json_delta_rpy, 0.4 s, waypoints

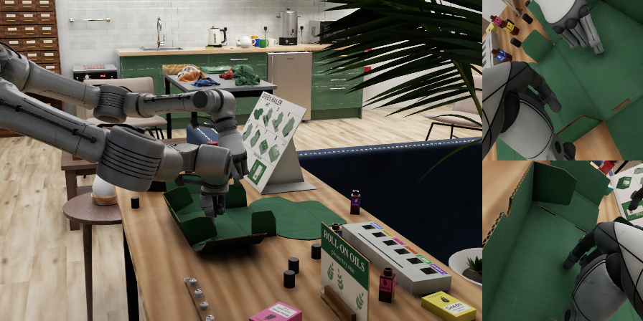R 632 -41 15, 1 1 -100, 21 98 1, 47, tips 12 6 129, 16 92 132, 7 47 80, -11 44 71. L 736 115 82, 14 16 -98, -5 99 16, 28, tips 15 -20 122, 16 -81 123, 7 -47 80, -11 -43 71. Base. Camera 330 -1430 571, 26 93 -26, 96 -27 -1

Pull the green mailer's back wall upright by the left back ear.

{"right": {"position": {"x": -2.1, "y": -1.9, "z": -19.6}, "rotation": {"roll": -0.6, "pitch": 0.7, "yaw": -0.6}, "grip": 0.43, "thumb": {"thumb_x": 0.0, "thumb_y": 2.8, "thumb_z": -0.1}, "index": {"index_x": -0.9, "index_y": 1.1, "index_z": 1.0}, "middle": {"middle_x": 0.2, "middle_y": 0.1, "middle_z": 0.5}, "ring": {"ring_x": 0.0, "ring_y": 0.0, "ring_z": -0.7}}, "left": {"position": {"x": 2.8, "y": -1.8, "z": -18.5}, "rotation": {"roll": 0.0, "pitch": 0.1, "yaw": 0.1}, "grip": 0.17, "thumb": {"thumb_x": 1.0, "thumb_y": -7.7, "thumb_z": 0.0}, "index": {"index_x": 1.0, "index_y": 8.8, "index_z": 0.0}, "middle": {"middle_x": -0.3, "middle_y": 0.0, "middle_z": 0.4}, "ring": {"ring_x": 0.0, "ring_y": 0.0, "ring_z": 0.5}}, "base": {"forward": 0.0, "left": -0.1, "turn_left": 0.0}}
